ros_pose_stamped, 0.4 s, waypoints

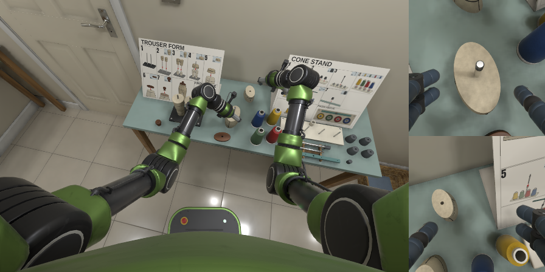R 688 -310 946, 48 -21 -85, -39 -92 0, 91, tips 0 -55 145, 12 54 147, -12 53 147. L 610 -129 842, 38 -38 -84, -70 -71 0, 87, tips 0 53 145, 12 -51 147, -12 -51 147. Base. Camera 98 -1 1595, 46 0 -89, 1 -100 0
right_pose: {position: {x: 0.6875, y: -0.3100, z: 0.9458}, orientation: {x: 0.942, y: -0.193, z: 0.268, w: 0.057}}
right_gripper: {position: 0.0912}
right_thumb: {thumb_x: 0.0000, thumb_y: -0.0549, thumb_z: 0.1451}
right_index: {index_x: 0.0115, index_y: 0.0536, index_z: 0.1467}
right_middle: {middle_x: -0.0115, middle_y: 0.0533, middle_z: 0.1466}
left_pose: {position: {x: 0.6098, y: -0.1287, z: 0.8420}, orientation: {x: 0.888, y: -0.364, z: 0.260, w: 0.106}}
left_gripper: {position: 0.0866}
left_thumb: {thumb_x: 0.0000, thumb_y: 0.0526, thumb_z: 0.1454}
left_index: {index_x: 0.0115, index_y: -0.0508, index_z: 0.1467}
left_middle: {middle_x: -0.0115, middle_y: -0.0513, middle_z: 0.1465}
base: {forward: 0.0000, left: 0.0000, turn_left: 0.000}

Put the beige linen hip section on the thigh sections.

right_pose: {position: {x: 0.6876, y: -0.3100, z: 0.9457}, orientation: {x: 0.942, y: -0.193, z: 0.268, w: 0.057}}
right_gripper: {position: 0.0918}
right_thumb: {thumb_x: 0.0000, thumb_y: -0.0551, thumb_z: 0.1451}
right_index: {index_x: 0.0115, index_y: 0.0540, index_z: 0.1467}
right_middle: {middle_x: -0.0115, middle_y: 0.0537, middle_z: 0.1465}
left_pose: {position: {x: 0.6229, y: -0.1406, z: 0.8053}, orientation: {x: 0.887, y: -0.365, z: 0.263, w: 0.105}}
left_gripper: {position: 0.0761}
left_thumb: {thumb_x: 0.0000, thumb_y: 0.0463, thumb_z: 0.1454}
left_index: {index_x: 0.0115, index_y: -0.0455, index_z: 0.1467}
left_middle: {middle_x: -0.0115, middle_y: -0.0453, middle_z: 0.1465}
